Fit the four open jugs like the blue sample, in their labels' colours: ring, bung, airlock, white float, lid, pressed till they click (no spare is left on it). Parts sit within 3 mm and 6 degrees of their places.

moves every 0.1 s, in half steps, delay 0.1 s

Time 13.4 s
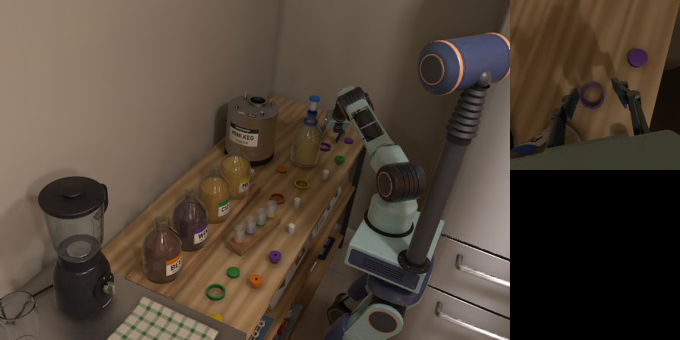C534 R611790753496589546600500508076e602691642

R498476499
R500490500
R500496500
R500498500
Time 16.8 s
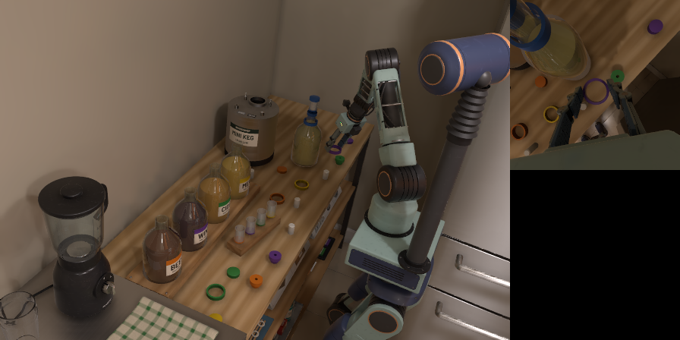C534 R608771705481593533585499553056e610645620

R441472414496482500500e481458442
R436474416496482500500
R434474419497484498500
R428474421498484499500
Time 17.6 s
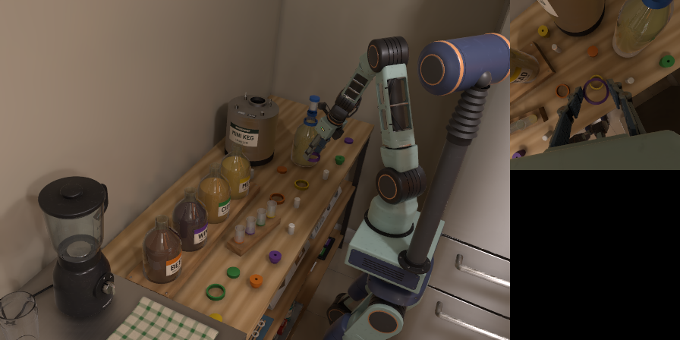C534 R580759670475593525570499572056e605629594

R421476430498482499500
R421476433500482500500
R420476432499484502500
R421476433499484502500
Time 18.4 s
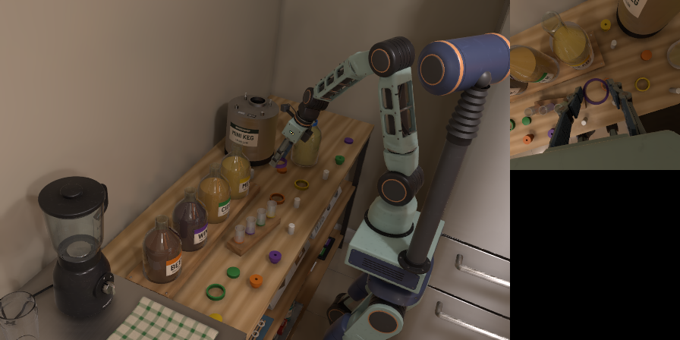C534 R545749640469594518550500586056e603623575

R422478428499484502500
R424478427501484503500
R424476427501484503500
R425476426500484504500
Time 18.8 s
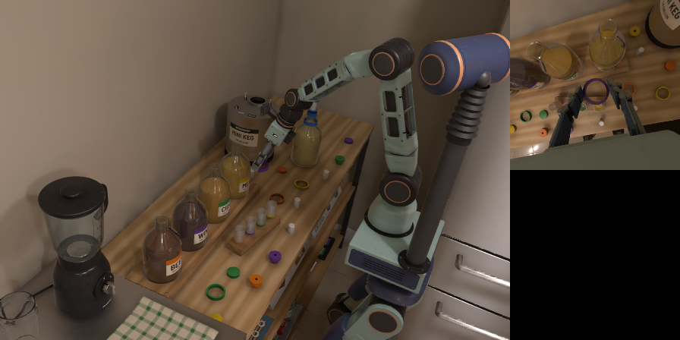C534 R528744624467593514540500592056e601622569

R426478424500484504500
R428478425501484503500
R427478422501482503500e478504478
R426480421501482503500
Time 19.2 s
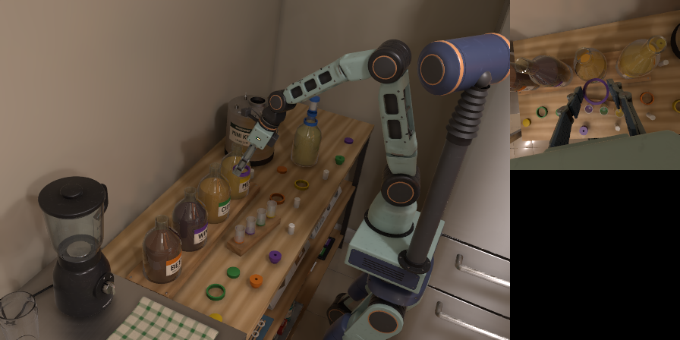C534 R511739608463592511529500596056e599623565

R426482421501484503500
R425484426501486503500
R424486427500488504500
R425488435499492502500
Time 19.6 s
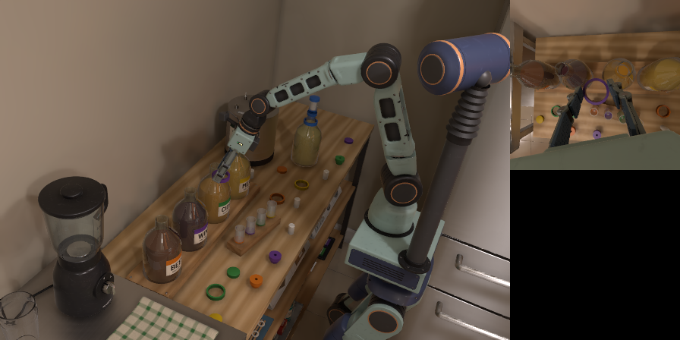C534 R495735592461592507517500599056e592624561

R428490441
R445494456
R463496471
R481496489
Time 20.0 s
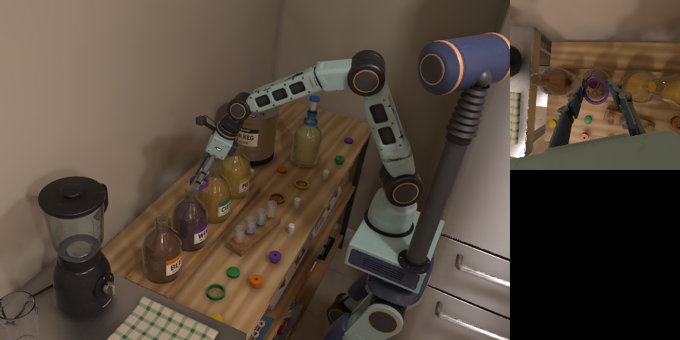C534 R480733579461592505513500599056e584628557

R490498497
R497500498499500502500
hold
hold
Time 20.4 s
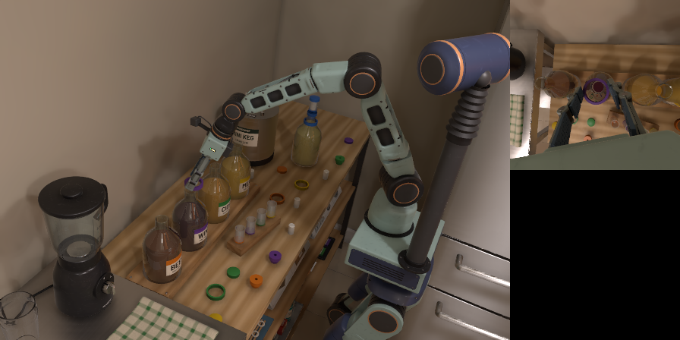C534 R477732577460592505513500599056e582629556

hold
hold
R492516505
R488534509
R488554509
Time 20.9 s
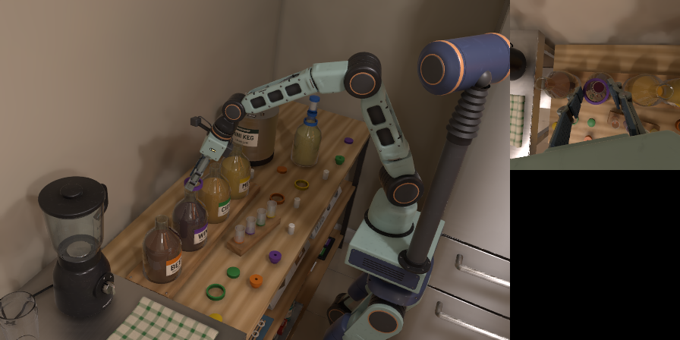C534 R477733578460591505513500599056e581630557

R494558503
R499554502
R500540500
R501522498
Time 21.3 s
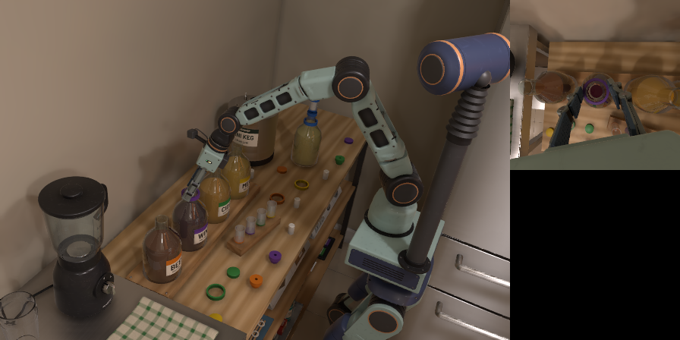C534 R475745579460592505513500599056e575634558

R500510500
hold
R500500500500500500520
hold
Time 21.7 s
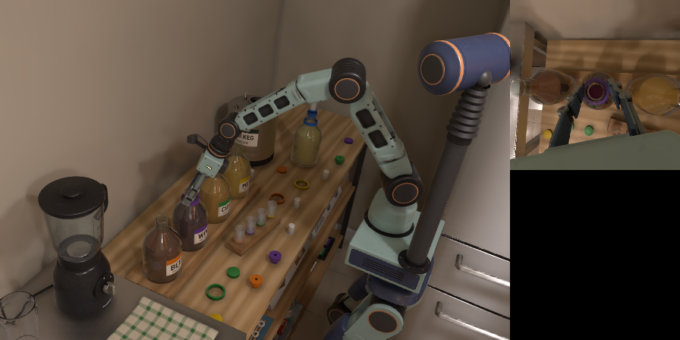C534 R475748579460591505513500599056e573635558

hold
hold
hold
hold
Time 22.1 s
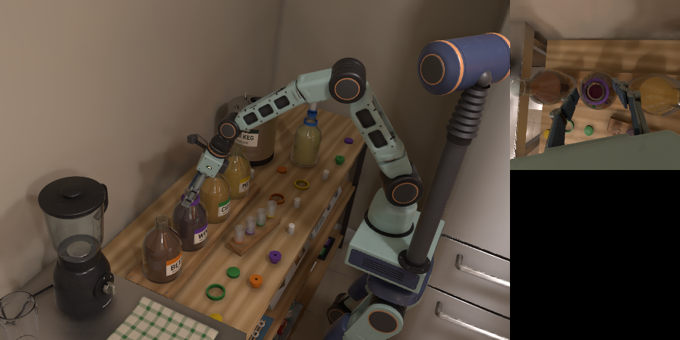C534 R475748579460591505513500599077e574635558

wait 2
R510486499
R524476498
R551480500498506496500
R573498506494514494500
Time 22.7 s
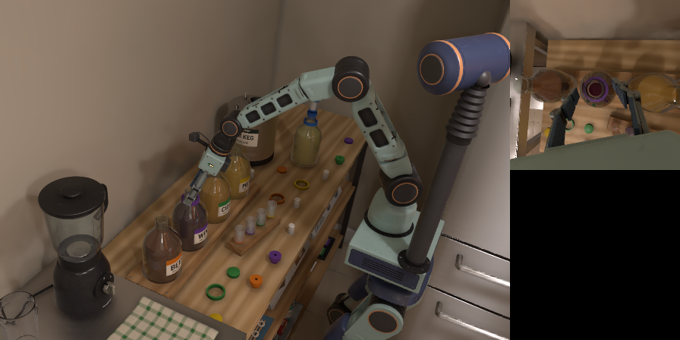C534 R477745578460591505513500599077e576633558

R586514520493518491500
R590526537493520491500
R584534550494520490500
R577538559494520490500
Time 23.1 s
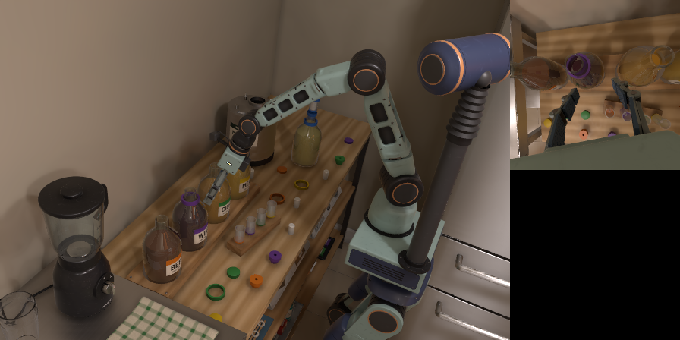C534 R495747582465593505525504597077e585628559

R569540568494520490500
R563542574494522490500e489508523
R558542578494522490500e483512525
R553540580496522491500
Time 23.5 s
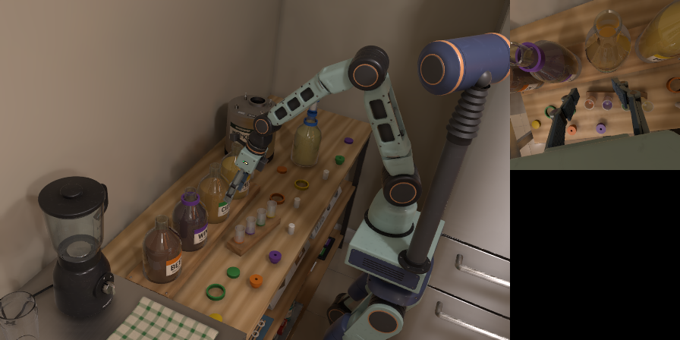C534 R510756597472596506541506591077e586628564

R552540584496522491500
R551540583496522491500
R553540580498522492500
R555540579498522492500
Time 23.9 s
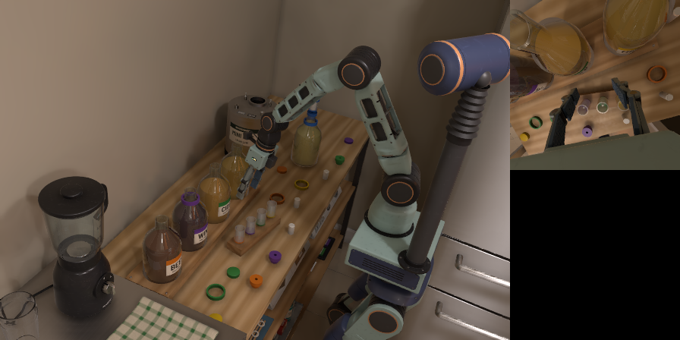C534 R522765614480598506555506583077e581631572

R560540579498522492500
R560540575498522492500
R562540572499522490500
R563540567501520491500
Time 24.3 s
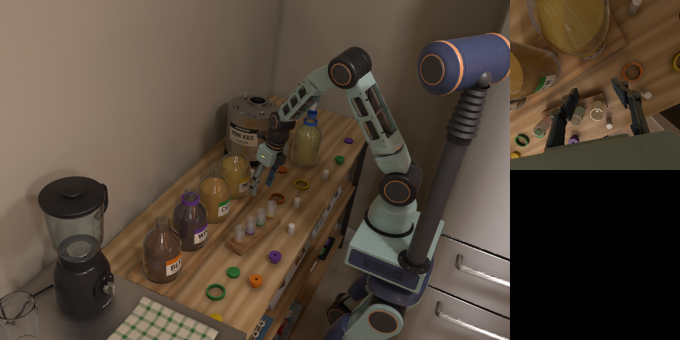C534 R535774631487599507569504572077e578636582

R561540566501516494500
R554536562500512496500
R539526548
R523516532501502498500
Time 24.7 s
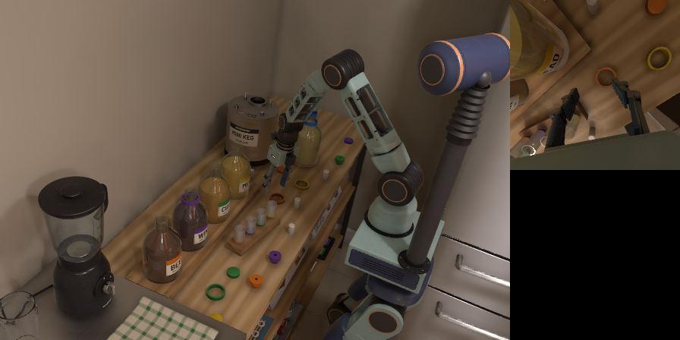C534 R548782646493599508577501563077e576642593

R511506516
R505502508
hold
hold
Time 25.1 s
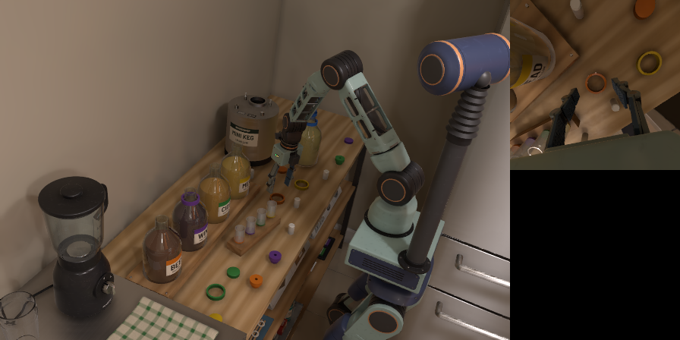C534 R551784650494599508578500563077e576644597

R500500500
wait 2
R500524500
R498546499
R498554499
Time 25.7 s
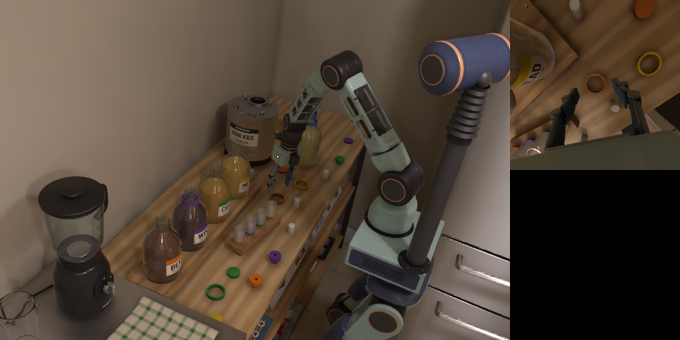C534 R552786650494599508578500563077e576645598

R500546500
R500530500
R500514500499500502477
R500506500
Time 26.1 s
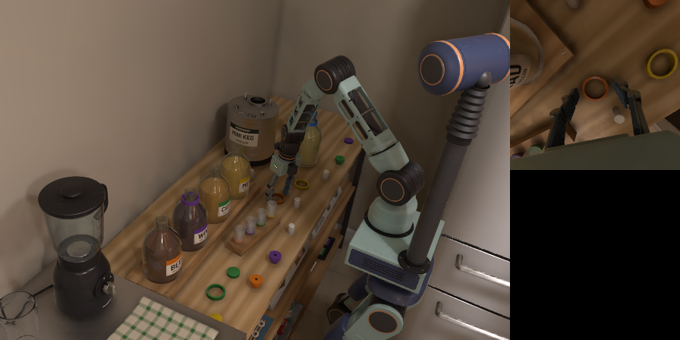C534 R551796650494599508578500563077e573651603

hold
hold
hold
hold
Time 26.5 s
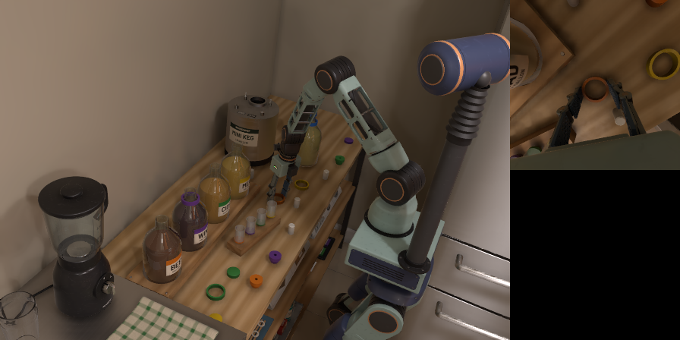C534 R551797650493599508578500563057e574651604

R496478495
R489456487
R474440469501492498500e495464441
R458436450501482498500e492462430
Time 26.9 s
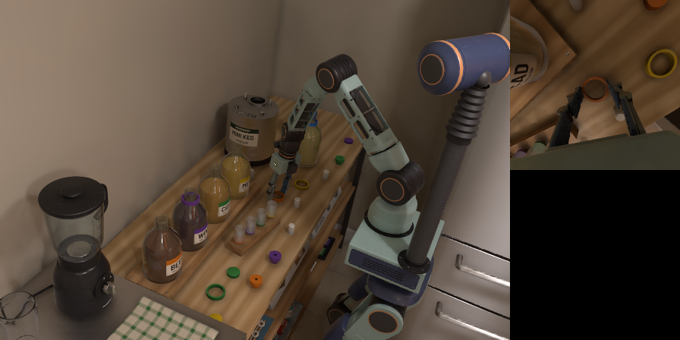C534 R550792649493599508578501563057e574648601

R445438435499480497500
R442444429498480499500
R443450427498478499500
R443452424500478500500
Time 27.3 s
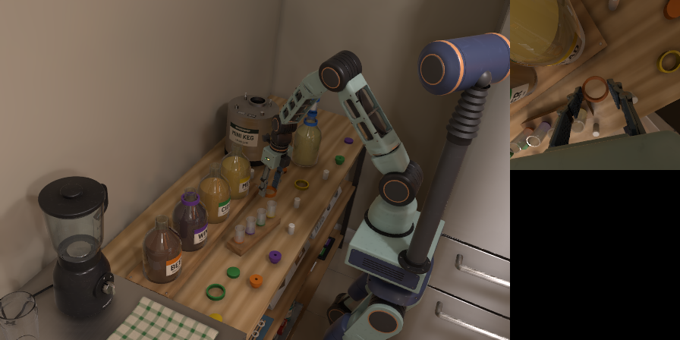C534 R539779636493599507569500573057e574640585

R444454423500480500500
R446454422498480499500
R446454419498478499500
R447456417498478499500
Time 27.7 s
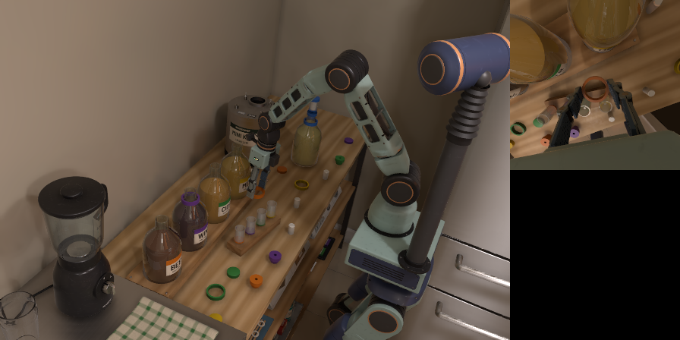C534 R527768619492600506556499583057e576635573

R447456417500478500500
R445456416499478502500
R447456417497480501500
R446458419498480499500
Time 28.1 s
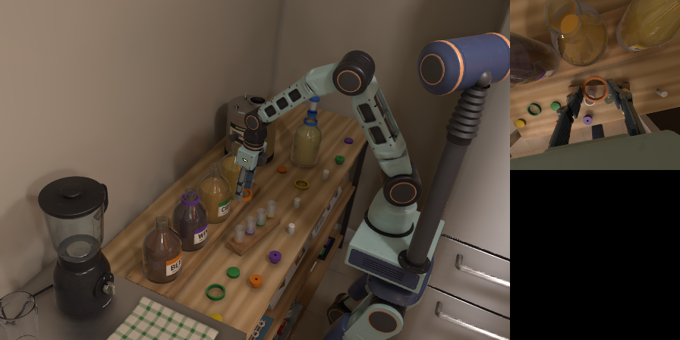C534 R515759601491600505542499591057e578632564

R444456418500478500500
R443458420499478502500
R442460422499480502500e491506472
R439462422499480502500e482512471
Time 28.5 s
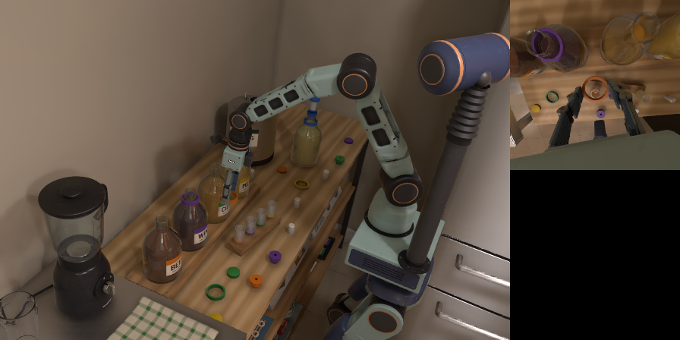C534 R503749584491600503527500596057e579631558

R432464423499478502500
R430466426499478502500
R428470430500480500500
R425472430499480502500
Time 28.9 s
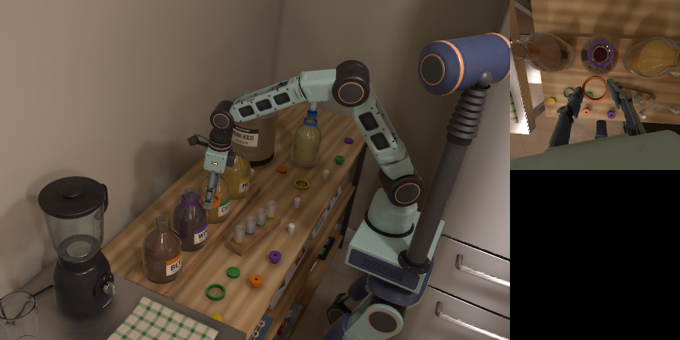C534 R488741567490600501511500599057e574635552

R421474430499478502500
R419478433499480502500
R420484439499486502500
R425488446499490502500
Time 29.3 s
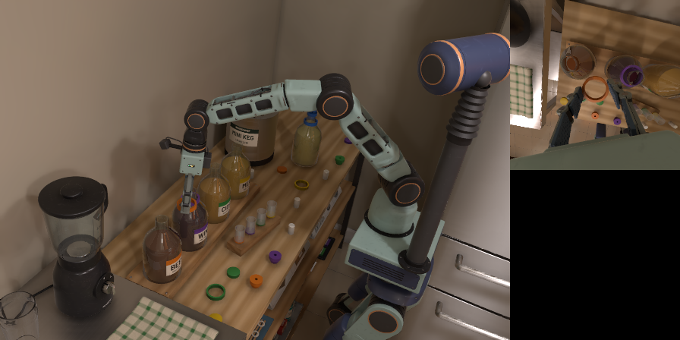C534 R472735552491600500496500600057e563644548

R442490461
R461494475
R478496487
R490498494
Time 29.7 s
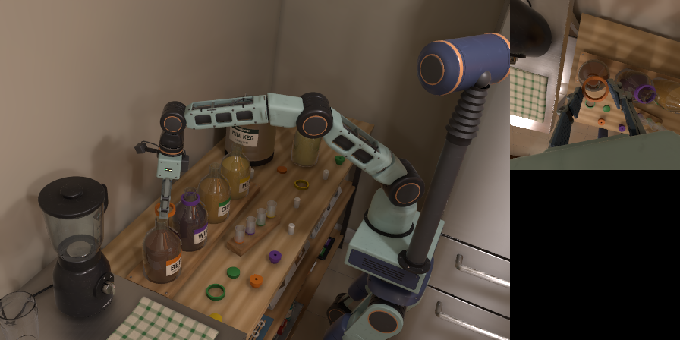C534 R459733543491600499491500600057e553656546

R497500498
hold
hold
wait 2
R500518500
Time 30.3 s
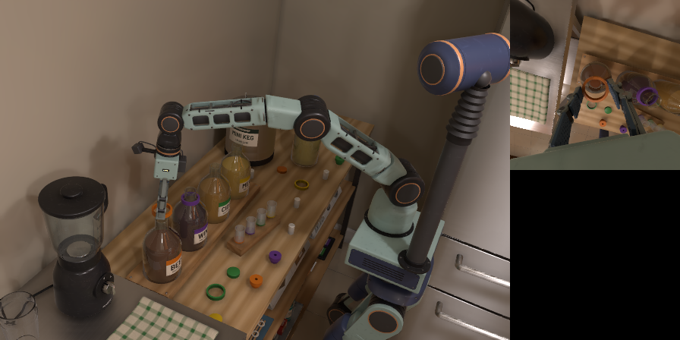C534 R458733542490599499491500600057e552657546

R499538497
R499556497
R498558499
R500552500
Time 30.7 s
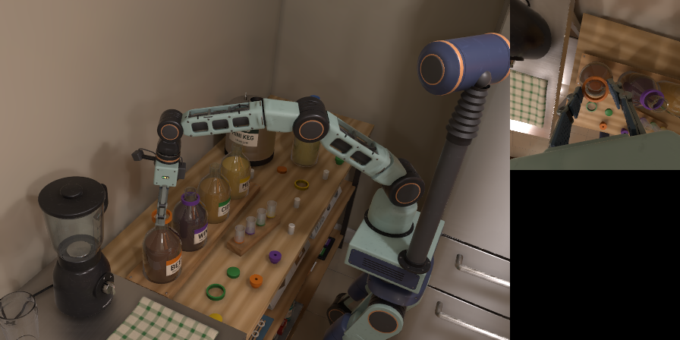C534 R457740542490599499491500600057e551658546

R500536500
R503520499
R500508500
hold
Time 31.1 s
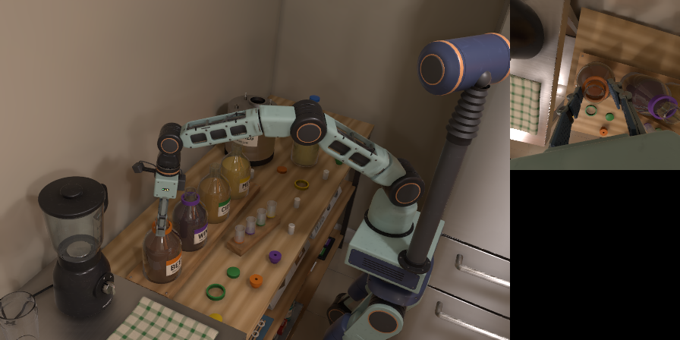C534 R457749542490599499491500600057e550660545

R500500500500500500519
hold
hold
hold
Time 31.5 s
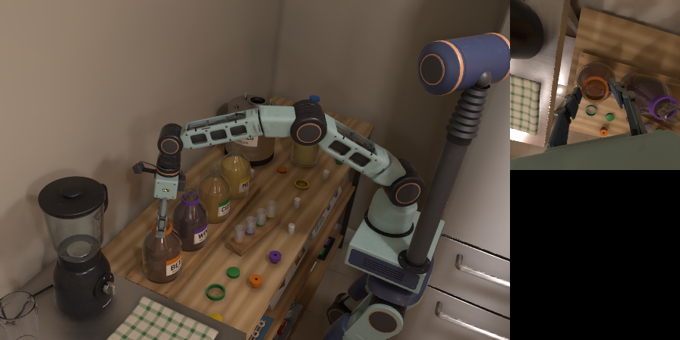C534 R457749542490599499491500600071e550660545

hold
hold
R506486501
R517474503
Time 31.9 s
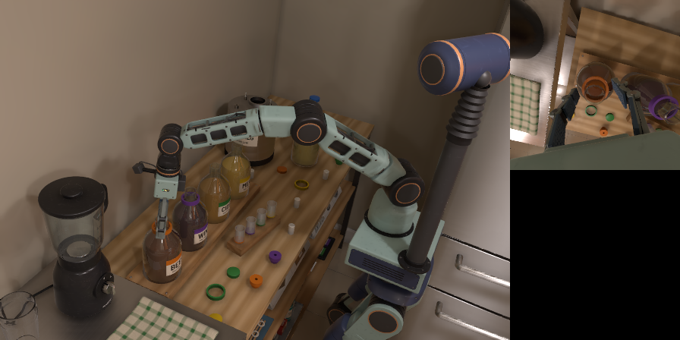C534 R458749542490599499491500600076e550660545

R538474502500498500500
R561488499501496498500
R574512493502496497500
R578534486501494494500e538460483
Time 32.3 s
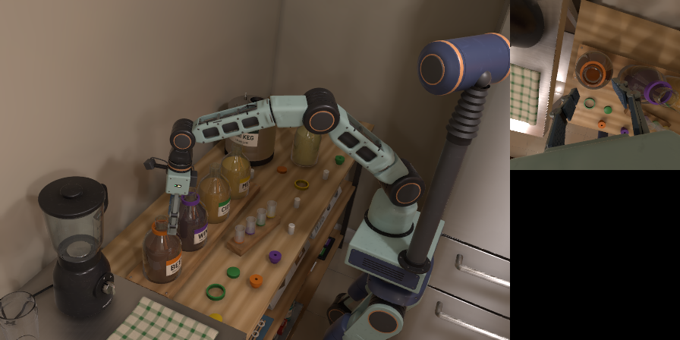C534 R467745542490600499489500599076e557651545

R571558479501494494500
R560572473501494494500
R552580470501492494500
R550584471501492494500
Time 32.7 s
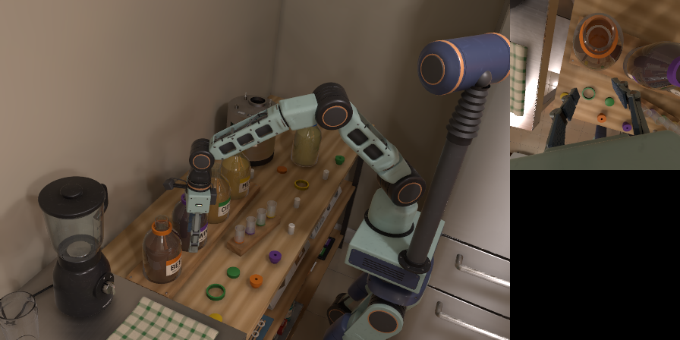C534 R482758537494600500485499599076e563645542

R551580472501494494500
R554578476500494493500
R554572479499494495500
R549562480499494497500
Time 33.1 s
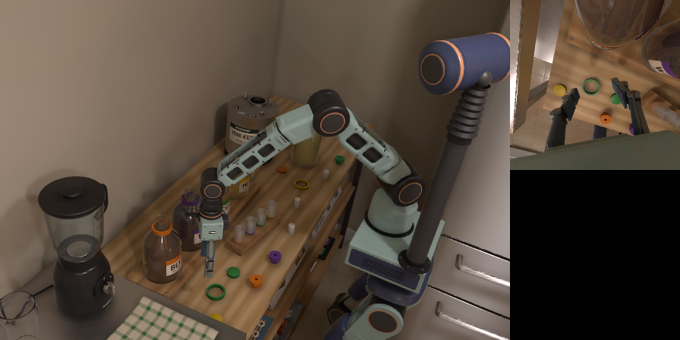C534 R493776532499600500480500598076e561648538

R538546483
R522530487
R509514493
R504506498
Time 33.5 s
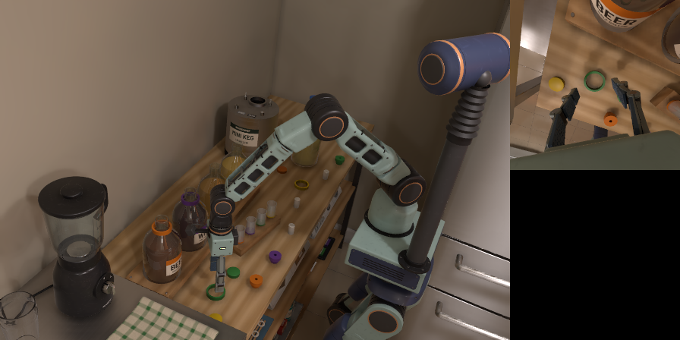C534 R500785528499600500478500597076e560650536

hold
hold
hold
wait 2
R498522499
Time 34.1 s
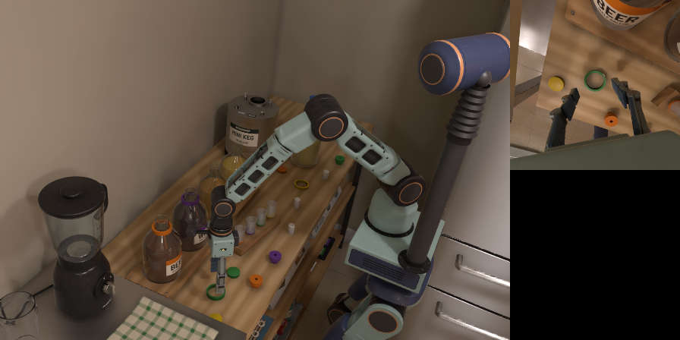C534 R500785528499600500478500597076e560651536

R496546500
R496556500501500498500
R498546499
R500528500
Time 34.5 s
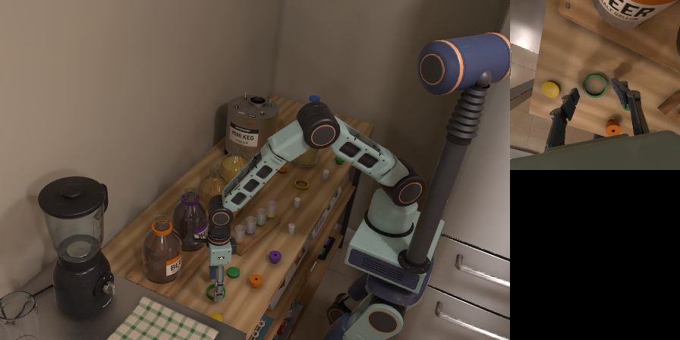C534 R499794528500600500478500597076e556656535

R500512500499500502478
R500504500
R502504501
hold
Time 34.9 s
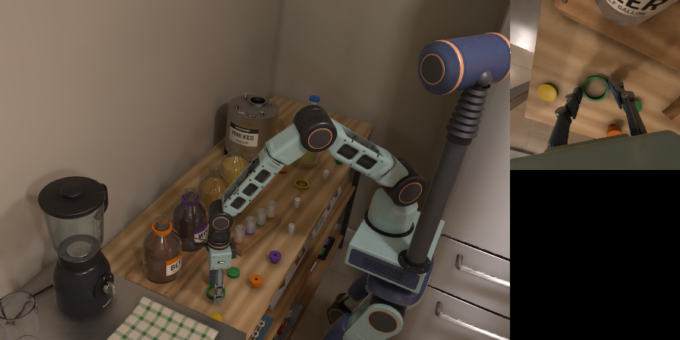C534 R499797528500600500478500597058e554658535

hold
R500502500
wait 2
R500480504
R500456512500502500500
R499432534500508500500
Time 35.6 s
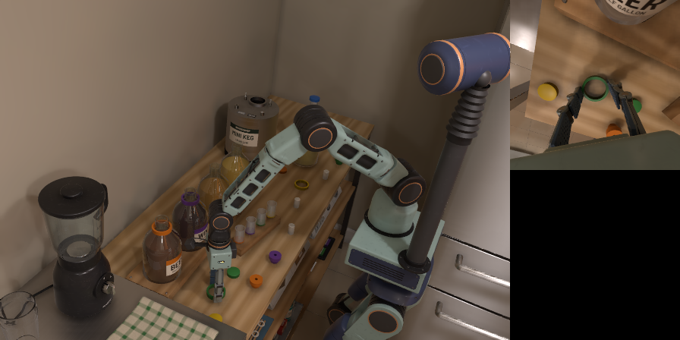C534 R500796528500600500478500597057e555657535

R500424556501516498500
R498424571501518498500
R498430578501518498500
R496430581500520500500
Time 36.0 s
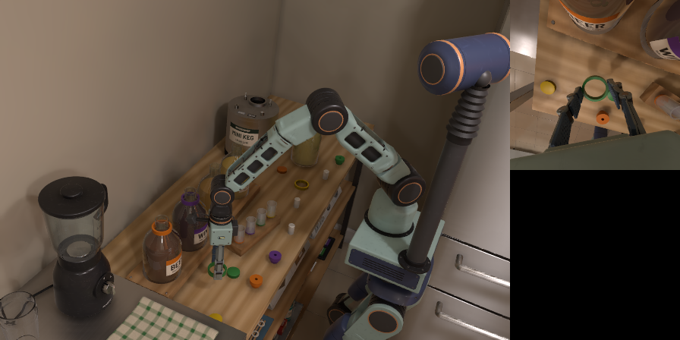C534 R499780539500600500487500599057e561647541

R496432581500520500500e528470528
R494432580501520498500
R493432579501518498500
R492432581500518500500
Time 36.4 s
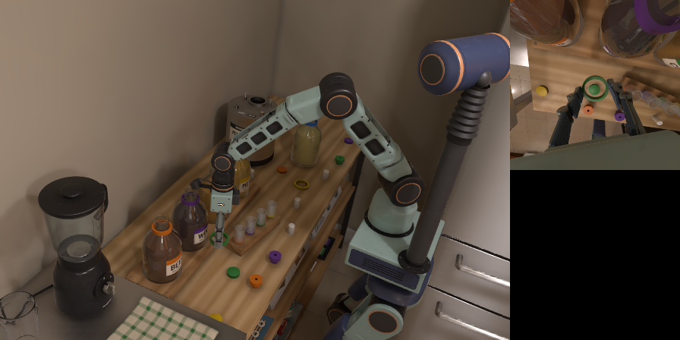C534 R499765556500600500502500600057e567640548

R492434581500520500500
R490434580500520500500
R489436582501518498500
R489440586501518498500
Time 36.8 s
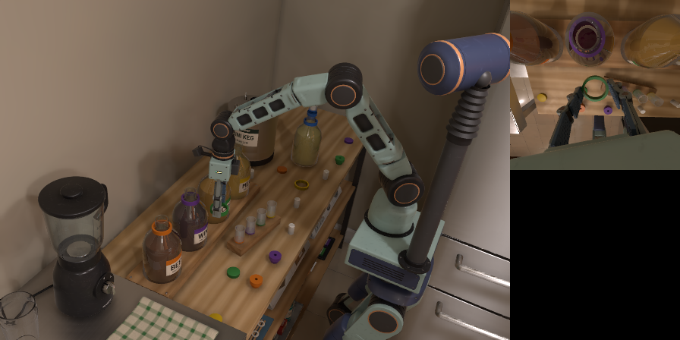C534 R497750574500600499517501599057e571637555

R487446590500520500500
R485452593500520500500
R483458597502520501500
R485472593502516501500
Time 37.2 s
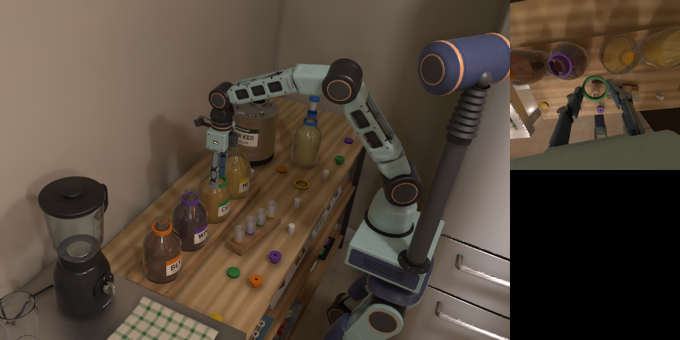C534 R495738593500600499531501595057e570637562

R487482585500512500500
R489492566
R492498544
R496500523
